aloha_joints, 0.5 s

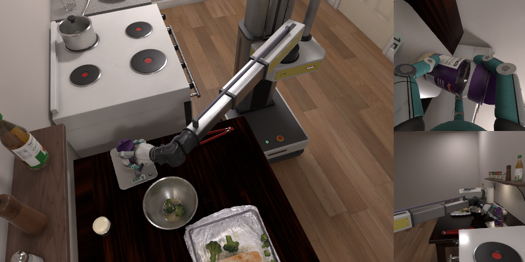R joints 56 217 212 -61 -71 111, 414 -899 874, -51 -73 -45, -64 -3 76, 81, tips 0 -50 146, 38 16 146, -47 26 147. Torso joints 506. Camera 1063 -760 1868, -56 14 -82, 29 96 -3
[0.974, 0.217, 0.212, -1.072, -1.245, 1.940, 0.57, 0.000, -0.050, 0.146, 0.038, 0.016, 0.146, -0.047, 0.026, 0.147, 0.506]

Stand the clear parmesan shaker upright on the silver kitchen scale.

[0.974, 0.217, 0.212, -1.073, -1.245, 1.941, 0.59, 0.000, -0.051, 0.146, 0.040, 0.017, 0.146, -0.049, 0.027, 0.147, 0.506]
